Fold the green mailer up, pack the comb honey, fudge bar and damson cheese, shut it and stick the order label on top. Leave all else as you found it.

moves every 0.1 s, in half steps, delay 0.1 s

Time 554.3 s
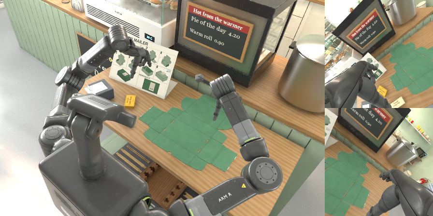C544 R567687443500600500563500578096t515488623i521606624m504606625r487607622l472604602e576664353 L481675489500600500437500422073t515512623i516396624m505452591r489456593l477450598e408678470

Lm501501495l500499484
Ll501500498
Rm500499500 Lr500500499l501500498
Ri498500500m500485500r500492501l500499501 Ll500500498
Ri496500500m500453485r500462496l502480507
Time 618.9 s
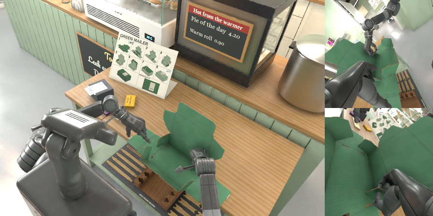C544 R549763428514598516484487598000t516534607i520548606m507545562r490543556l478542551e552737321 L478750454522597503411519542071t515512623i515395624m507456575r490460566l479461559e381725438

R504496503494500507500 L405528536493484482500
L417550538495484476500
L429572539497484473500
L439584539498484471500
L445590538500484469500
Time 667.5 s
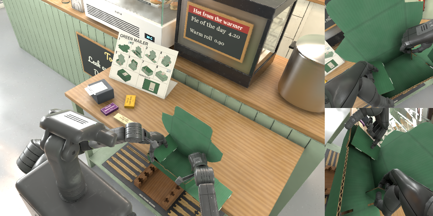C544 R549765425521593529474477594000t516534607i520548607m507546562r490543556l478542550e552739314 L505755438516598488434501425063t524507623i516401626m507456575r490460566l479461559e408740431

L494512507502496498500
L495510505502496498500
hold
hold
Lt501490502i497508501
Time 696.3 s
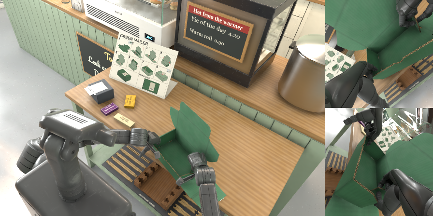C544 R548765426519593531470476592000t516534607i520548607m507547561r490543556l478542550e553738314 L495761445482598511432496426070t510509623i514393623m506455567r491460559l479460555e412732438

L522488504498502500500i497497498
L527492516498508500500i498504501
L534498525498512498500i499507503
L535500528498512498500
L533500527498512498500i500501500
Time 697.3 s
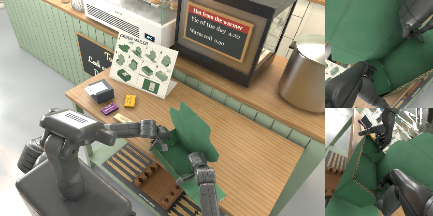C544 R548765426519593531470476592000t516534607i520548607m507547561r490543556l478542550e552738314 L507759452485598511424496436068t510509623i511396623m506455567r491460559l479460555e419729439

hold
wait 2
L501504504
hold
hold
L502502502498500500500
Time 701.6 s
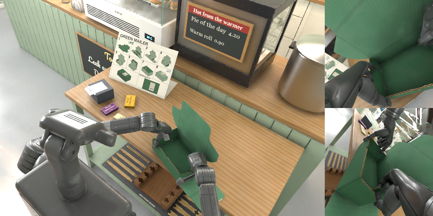C544 R548765426519593531470476592000t516534607i520548607m507547562r490543556l478542550e553738314 L509759458494600499429495430066t518505625i516393623m506455567r491460559l479460555e418728440

L491524513t500496501
L491528513t500495501
L489532512t501493502
L489534512
hold
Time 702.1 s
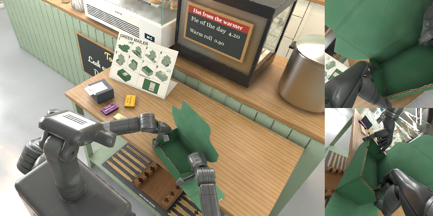C544 R548765426519593531470476592000t516534607i520548607m507547562r490543556l478542550e553738314 L509759458495600500429496430068t517508624i516394623m506456567r491460559l479460555e418729439

Lt501502500
Lt502502499
Lt502504499
Lt502502499
Lt502497501
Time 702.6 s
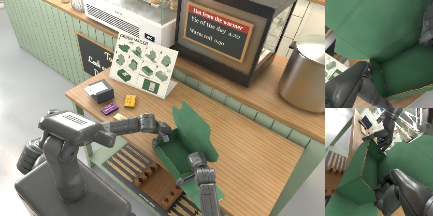C544 R548765426519593531470476592000t516534607i520548607m507547562r490543556l478542550e553738314 L510759458495600501429497430071t518512623i516395624m506456566r491460559l479460555e418729439

Lt500497501
L486534509t499498501
L488536508t498497501
L489540506t497492502
L489544506t498489502
L486542507t500487503
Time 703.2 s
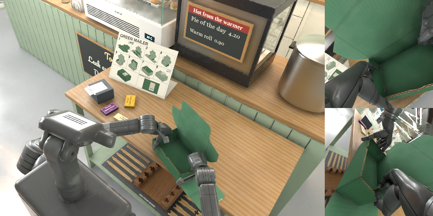C544 R548765426519593531470476592000t516534607i520548607m507547562r490543556l478542550e553738314 L510760458495600502429498430071t516512623i514395624m506456566r491460559l479460555e418730439

L486542509t502487503
Lt503487503
hold
hold
L491526513494488511500t501503499
L494522511493482515500t502504499
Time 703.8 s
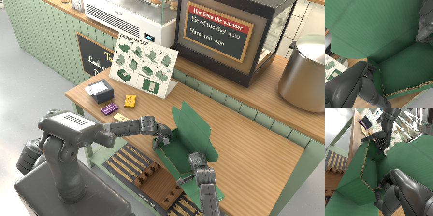C544 R548765426519593531470476592000t516534607i520548607m507547562r490543556l478542550e553738314 L510762457494600501429496430067t515507624i512395623m506456567r491460560l479460555e418730439

L496516509492480517500t503500500
L496510507492480517500t505492503
L496506507494480517500
L496502507495480515500t505490503
L496500507496482511500
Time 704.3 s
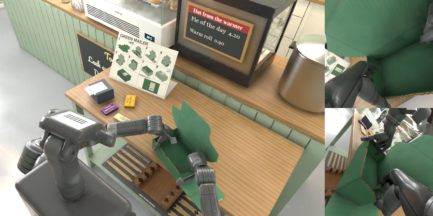C544 R548765426519593531470476592000t516534607i520548607m507547562r490543556l478542550e553738314 L510761456482598498438487423072t514511623i516393623m506456567r491460560l479460555e425728438

L498498510498484510500t506498501
L498500510498486508500t508498500
Lt508499500
Lt507497501
Lt503488503
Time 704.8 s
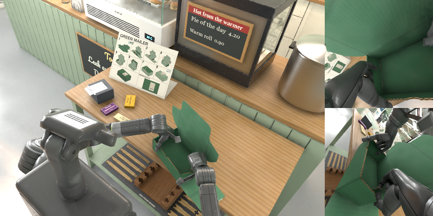C544 R548765426519593531470476592000t516534607i520548607m507547561r490543556l478542550e553738314 L510760456478597495442483420071t519511623i517394624m506456567r491460559l479460555e430727438

Lt497486503
L494506511
L496512511499490504500t497502500
L496516509497488505500t498499501
L494522509497488505500t499494501
L493524507494490507500t502492502
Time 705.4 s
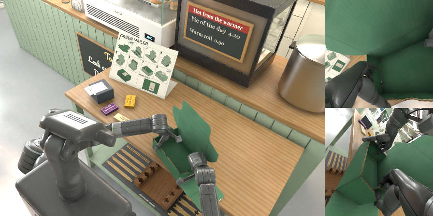C544 R548765426519593531470476592000t516534607i520548607m507547562r490543556l478542550e553738314 L510761456477597493445481419071t513511623i516396624m506455567r491460559l479460555e431727437

L493530507494490507500t504488503
L493534507493488507500t506488503
L491540504492488509500
L491542504492488509500t506502500
Lt508501500
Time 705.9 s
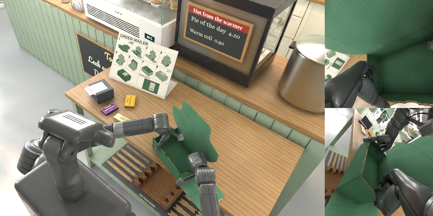C544 R548765426519593531470476592000t516534607i520548607m507547562r490543556l478542550e553738314 L511761456476597490448479417067t512509624i517397624m506455567r491461559l479460555e433726437

Lt510496502
Lt510490503
Lt510489503
Lt511488503
hold
Lt499507497i500501500
Lt497514494i500501500
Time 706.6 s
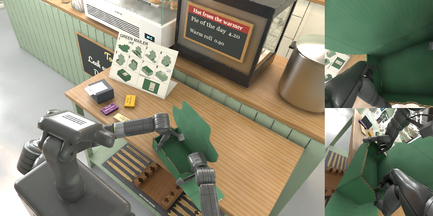C544 R548765426519593531470476592000t516534607i520548607m507547562r490543556l478542550e553738314 L511761456476597490449478417069t515511623i517398625m506456567r491461558l479460555e433726437

Lt496515493i500499500
Lt495509495i499499500r500500501
Lt500498501
Lt503493504
hold
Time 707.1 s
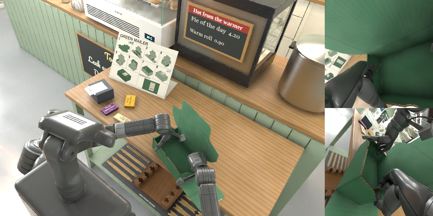C544 R548765426519593531470476592000t516534607i520548607m507547562r490543556l478542550e553738314 L511761456475596491451479415081t511524618i518400626m506456566r492462558l479460555e434726437

hold
Lt501498501
Lt502497501
Lt503496502
Lt503495502
Lt503494503
hold
L488536500491500502500
R500526500 L488530500494504501500
R500524500495500503500 L488522500494508499500
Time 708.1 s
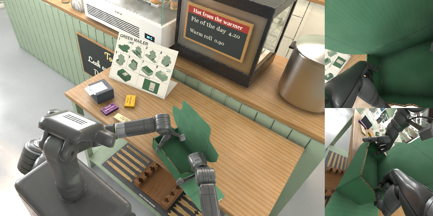C544 R548765426519593531470476592000t516534607i520548607m507547562r490543556l478542550e553738314 L511761456475596490450479416074t515517621i518399626m506456566r492462558l479460555e434726437

R500520500495500505500 L490516500495510497500
R502514498 L492510500495512497500
R502508498496500507500 L492504500497510495500
R502504500496500507500 L494500501499510496500
R504498501 L496496501498508498500
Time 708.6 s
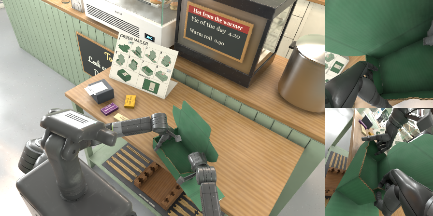C544 R548765426517594528470478593000t516534607i520548608m507546561r490543556l478542550e553737315 L510761456477597493441480422073t517515622i517398625m506456567r491462558l479460555e430727438

R502498500499502506500 L498494502498504498500
hold
hold
hold
R498502498
L496500499
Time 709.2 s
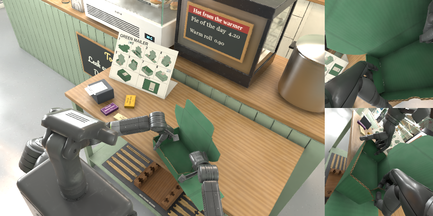C544 R548764426514595527471478593000t516534607i520548608m507546562r490543556l478542550e554737315 L510760456478597493438481424073t517514622i518398625m506455567r491461559l479460555e428727438

L495498497
hold
hold
hold
L500500502500502500500
L503500505500504500500
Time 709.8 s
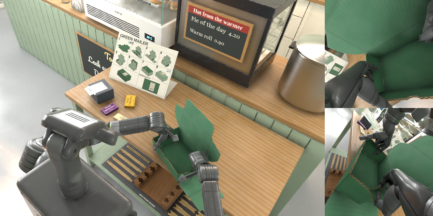C544 R548764426514595527471478593000t516534607i520548608m507546562r490543556l478542550e554737315 L510760456478597493438481424072t517514623i518398625m506455567r491461559l479460555e428727438

L505500507500504500500
L505500505500504500500
hold
L500498500
hold
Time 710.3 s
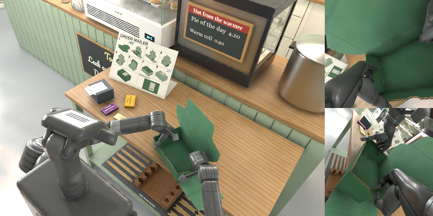C544 R548764426514595527471478593000t516534607i520548608m507546562r490543556l478542550e554737315 L511760457478597494435481426072t517514622i517398625m506455567r491461559l479460555e428726438

hold
L498504502500504500500
L495508503500508500500
L493512505500508500500
L493514503500506500500
L493514503502500500500
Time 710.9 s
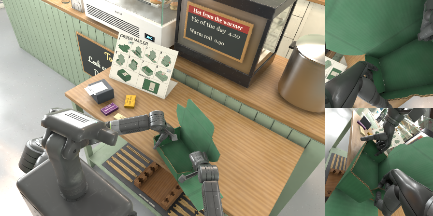C544 R548764426514595527471478593000t516534607i520548608m507546562r490543556l478542550e554736315 L511760458478597495432481429072t517514622i517399625m506455567r491462558l479460555e427726439

L493514505504496501500
L495514505504492499500
L495514505502492498500e494504501
L495514505500494498500t501496501i499498499e494502501
hold
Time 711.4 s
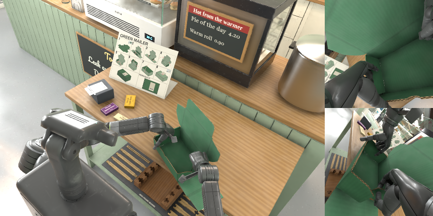C544 R548764426514595527471478593000t516534607i520548608m507546562r490543556l478542550e554737315 L511761458479598499433485427074t515517621i518400626m506455567r491462558l479460555e427727439

hold
hold
hold
Lt499504498i500501500r500500499
Lt498505498r500500499
Lt497502499i500499500r500500501
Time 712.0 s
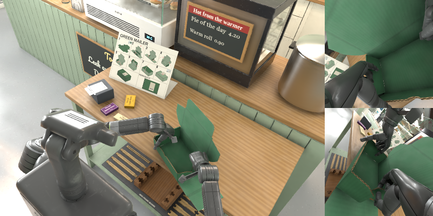C544 R548764426514595527471478593000t516534607i520548608m507546562r490543556l478542550e554736315 L511761458480598499433486427074t516517621i518400625m506455567r491462557l479460555e427727439

Lt495497501r500500501
Lt496492502
Lt496493501
hold
hold
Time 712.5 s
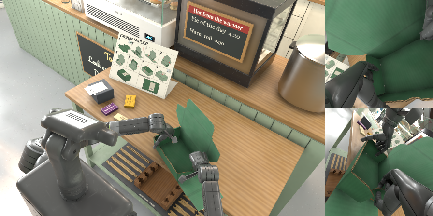C544 R548764426514595527471478593000t516534607i520548608m507546562r490543556l478542550e554736315 L511761458480598500433486427070t510512621i519400626m506455567r491463557l479460555e427727439

hold
Lt505489504
Lt507485504
Lt510484504
Lt510487503
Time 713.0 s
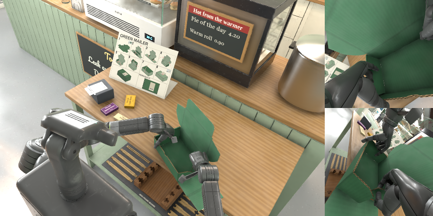C544 R548764426514595527471478593000t516534607i520548608m507546562r490543556l478542550e554736315 L511761458480598499433486427062t512504624i519400626m506455567r491463557l479460555e427727439

Lt509488501
Lt507491500i499500500
hold
L496512501
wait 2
L496504499
L496496497
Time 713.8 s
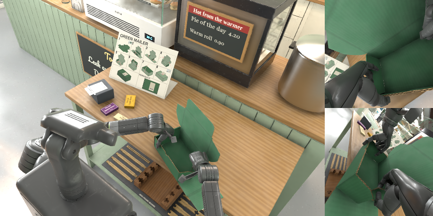C544 R548764426514595527471478593000t516534607i520548608m507546562r490543556l478542550e554736315 L511761458480598499433486427054t519496625i519399626m506455567r491463557l479460555e426727439

L493494494
L491496494500496500500t499511499
L491502494t495519498
L495508497500496502500t494519497
L496510499t496509498
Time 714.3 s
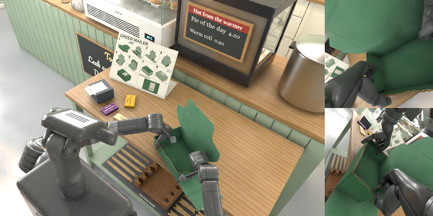C544 R548764426514595527471478593000t516534607i520548608m507546562r490543556l478542550e554737315 L509761457480598498434485426062t519504624i519399625m506455567r491462558l479460555e425727439

L496512499499496504500t501496501
L496514499501492506500t503490502
Lt504490502
L494514499t503491501
R498498500500500500500 L498498500500500500500t503488500
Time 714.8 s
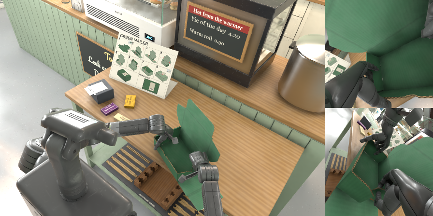C544 R548764426514595527471478593000t516534607i520548608m507546562r490543556l478542550e554736315 L509761457477597499437485424063t517506624i519399626m506455567r491462558l479460555e427727438

Lt502489500
L500500502t500491499
Lt499498500
R498500500 Lt497503501
Lt497501501
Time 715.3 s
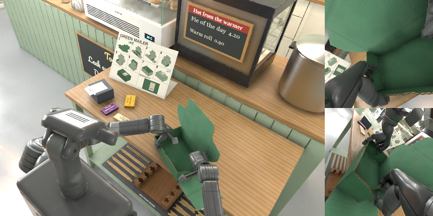C544 R548764426514595527471478593000t516534607i520548608m507546562r490543556l478542550e554736315 L509761458477597500437485424053t518495624i519399626m506455567r491462558l479460555e427727439

L496506499500496502500t497505500
R498504500500500498500 L495512497499492504500t497507499
L494514499499488506500t497510499
L494516499500486510500t498508499
L494516499500488508500t500503500
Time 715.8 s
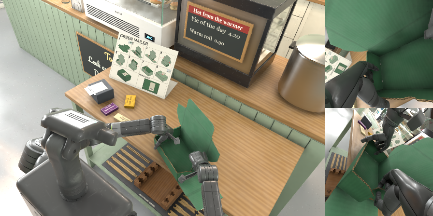C544 R548764426515595527471479593000t516534607i520548608m507546562r490543556l478542550e554736315 L509761458475597499441484421064t512506624i519400626m506455567r491462558l479460555e429727438

Lt502495501
Lt504487501
hold
hold
hold
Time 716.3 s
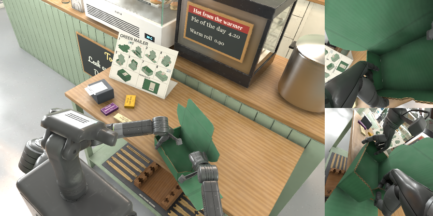C544 R548764426515595527471479593000t516534607i520548608m507546562r490543556l478542550e554736315 L510762457473596500444484419056t514499624i520400626m506455567r491462558l479460555e431727437

hold
L492520500497494504500
L492524500495492505500
L492528500495490505500
L490532500493490505500t501505501
L490534500493490505500t502507501
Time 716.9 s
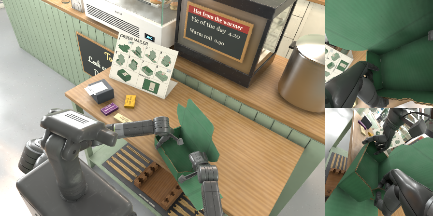C544 R548764426515595527471478593000t516534607i520548608m507546562r490543556l478542550e554736315 L510762457472596499446483417055t513498624i520400626m506455567r492463557l479460555e432726437

L487536502493490505500t502507501
L489530506t504500501
Lt506491502
Lt505488502
hold
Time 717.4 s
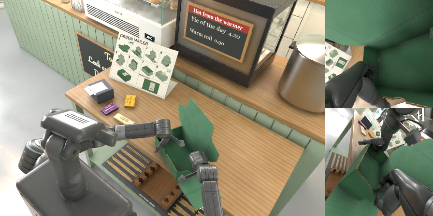C544 R548764426515595527470479593000t516534607i520548608m507546562r490543556l478542550e554737316 L509765456470595496450481415064t514506624i518400626m506455567r491463556l478461554e433727436

hold
hold
R500508500500500498500 L493510503496494501500
R498514498503500496500 L494508501496492501500
R498518498503502496500 L494506499498490500500
